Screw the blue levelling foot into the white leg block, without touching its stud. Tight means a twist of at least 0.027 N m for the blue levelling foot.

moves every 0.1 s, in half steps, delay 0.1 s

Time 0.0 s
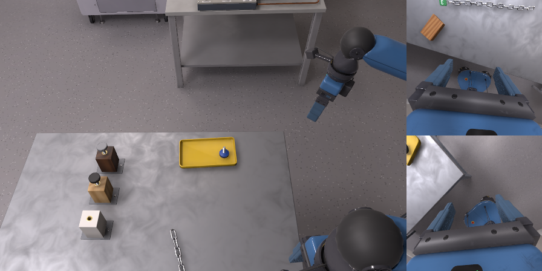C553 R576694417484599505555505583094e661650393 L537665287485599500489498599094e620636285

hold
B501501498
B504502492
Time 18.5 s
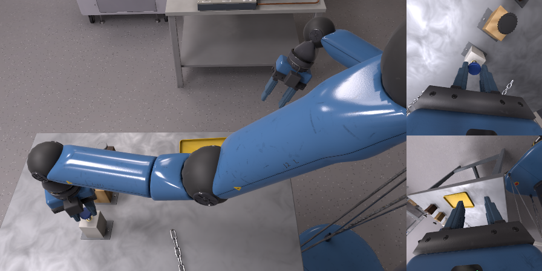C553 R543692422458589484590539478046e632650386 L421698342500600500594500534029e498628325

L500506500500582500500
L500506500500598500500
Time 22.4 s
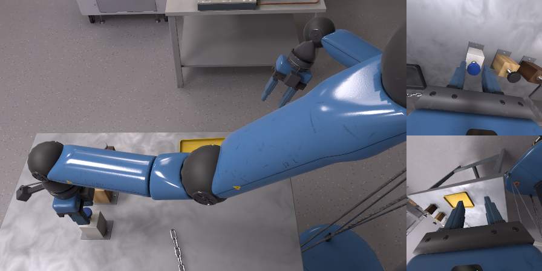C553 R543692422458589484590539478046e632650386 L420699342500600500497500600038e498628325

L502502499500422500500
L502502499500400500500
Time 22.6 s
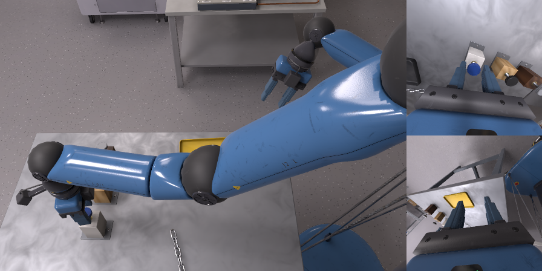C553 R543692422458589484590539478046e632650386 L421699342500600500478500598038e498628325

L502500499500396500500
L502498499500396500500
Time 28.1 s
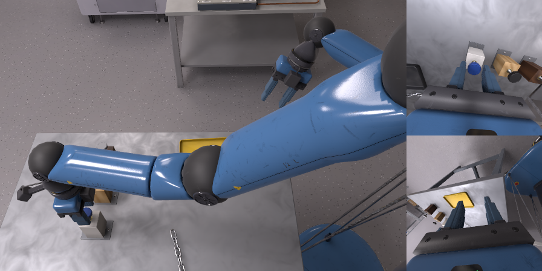C553 R543692422458589484590539478046e632650386 L421699342500600500498500600038e498628325

L500500500500412500500
L500498500500396500500
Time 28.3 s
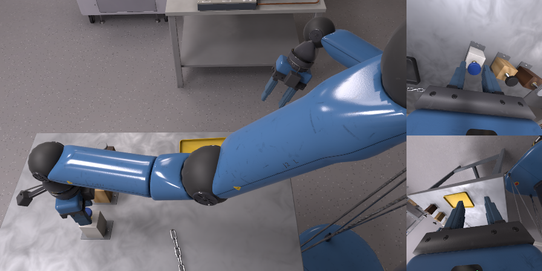C553 R543692422458589484590539478046e632650386 L421699342500600500466500594038e498628325

L500498500500394500500
L500500500500394500500
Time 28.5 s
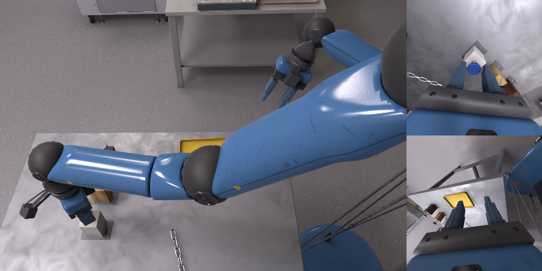C553 R543692422458589484590539478046e632650386 L421699342500600500432500573038e498628325

L500500500500396500500
L500498500500396500500
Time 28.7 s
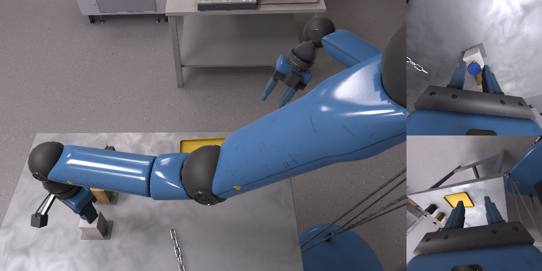C553 R543692422458589484590539478046e632650386 L421699342500600500409500541038e498628325

L500498500500396500500
L502500499500396500500
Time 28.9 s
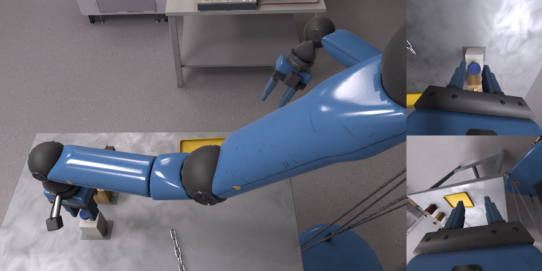C553 R543692422458589484590539478046e632650386 L421698342500600500401500512038e498628325

L502500499500396500500
L500500500500396500500
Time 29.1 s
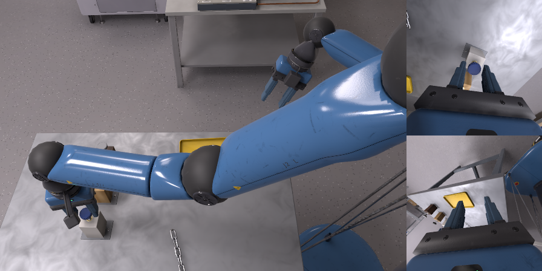C553 R543692422458589484590539478046e632650386 L421699342500600500407500464038e498628325

L500500500500396500500
L500498500500394500500
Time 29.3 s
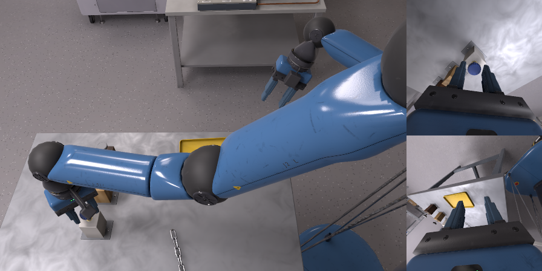C553 R543692422458589484590539478046e632650386 L421699342500600500421500438038e498628325

L500498500500394500500
L500500500500396500500
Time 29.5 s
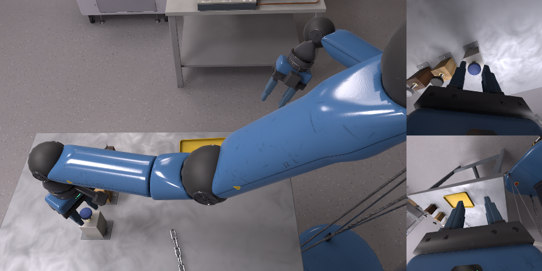C553 R543692422458589484590539478046e632650386 L421699342500600500452500412038e498628325

L502500499500396500500
L500498500500396500500
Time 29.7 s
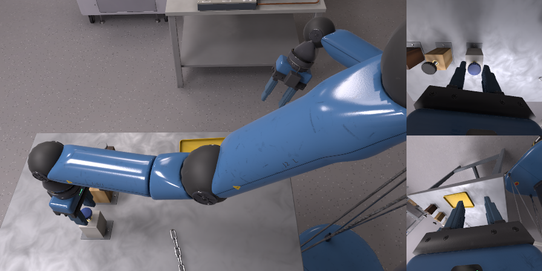C553 R543692422458589484590539478046e632650386 L421699342500600500500500400038e498628325

L500500500500396500500
L500500500500396500500
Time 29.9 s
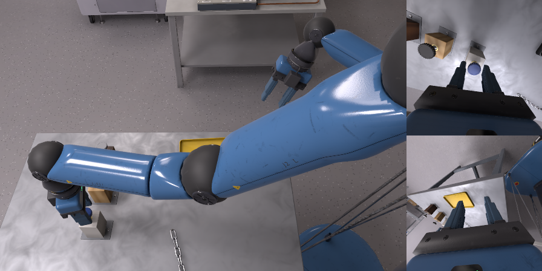C553 R543692422458589484590539478046e632650386 L421699342500600500529500404038e498628325

L500498500500402500500
L500498500501438502500
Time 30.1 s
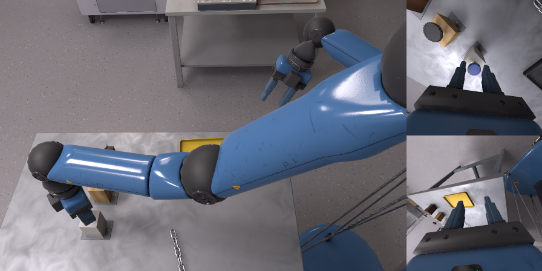C553 R543692422458589484590539478046e632650386 L421699342500600500563499422038e498628325

hold
hold
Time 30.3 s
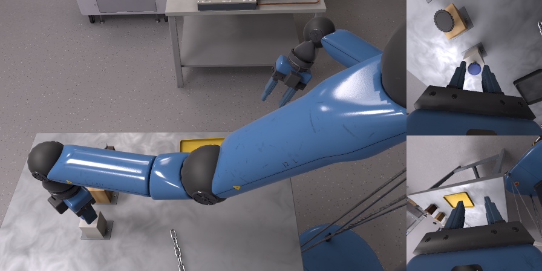C553 R543692422458589484590539478046e632650386 L421699342500600500576500435038e498628325

L502500499500500500488
hold
L500500500
hold
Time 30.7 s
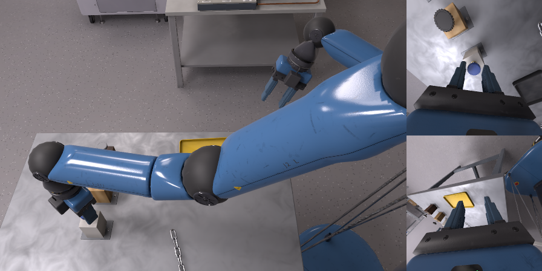C553 R543692422458589484590539478046e632650386 L421699342500600500576500435038e498628325

hold
hold
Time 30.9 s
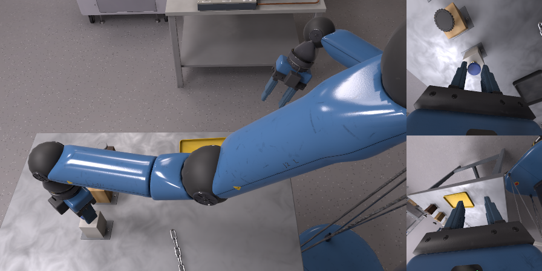C553 R543692422458589484590539478046e632650386 L421699342500600500576500435029e498628325

L500498500500508500500
L500500500500544500496
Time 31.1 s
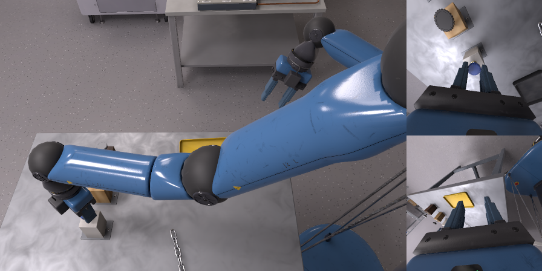C553 R543692422458589484590539478046e632650386 L421699342500600500576500435029e498628325

L500500500500582500500
L500500500500598500500
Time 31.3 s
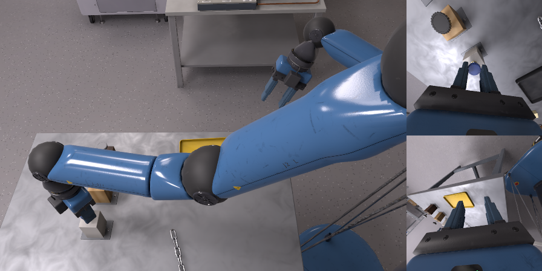C553 R543692422458589484590539478046e632650386 L421699342500600500566500425029e498628325

L500500500500602500500
L500500500500602500500
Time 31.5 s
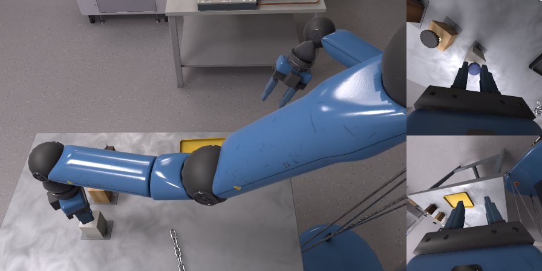C553 R543692422457589484590539478046e632650386 L421699342500600500525500403029e498628325

L500500500500600500500
L500500500500602500500
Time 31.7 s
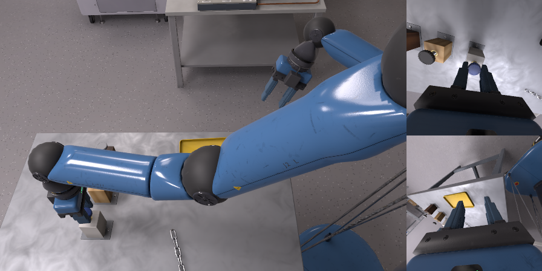C553 R543692422458589484590539478046e632650386 L421699342500600500487500401029e498628325

L500500500500602500500
L500500500500602500500
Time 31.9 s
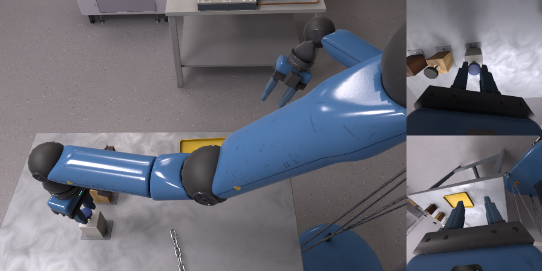C553 R543692422458589484590539478046e632650386 L421699342500600500458500409029e498628325

L500500500500602500500
L500500500500602500500
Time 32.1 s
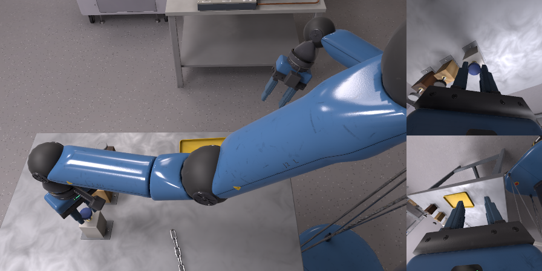C553 R543692422458589484590539478046e632650386 L421699342500600500421500439029e498628325

L500500500500602500500
L500500500500602500500
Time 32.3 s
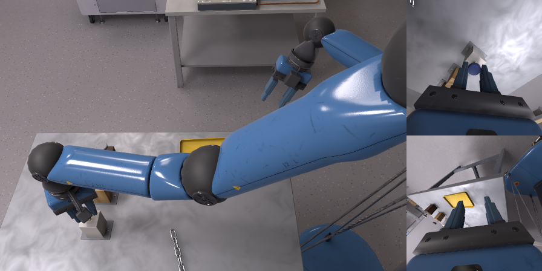C553 R543692422458589484590539478046e632650386 L421699342500600500407500464029e498628325

L501500502500602500500
L501500502500602500500
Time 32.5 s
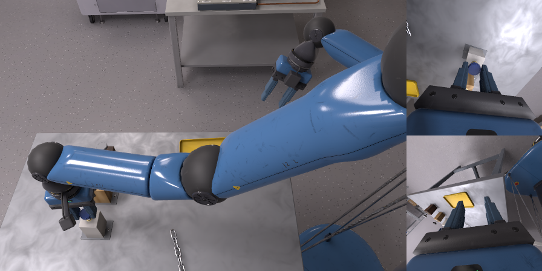C553 R543692422458589484590539478046e632650386 L421699342500600500401500512029e498628325

L501500502500600500500
L500500500500592500500
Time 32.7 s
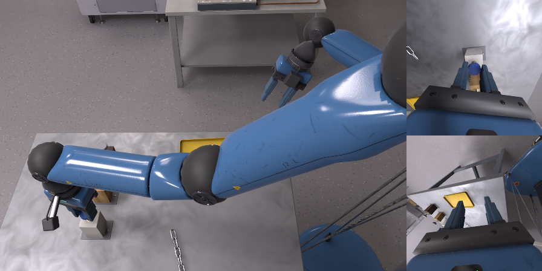C553 R543692422458589484590539478046e632650386 L421699342500600500408500540029e498628325

L500500500500582500500
L500500500500572500500
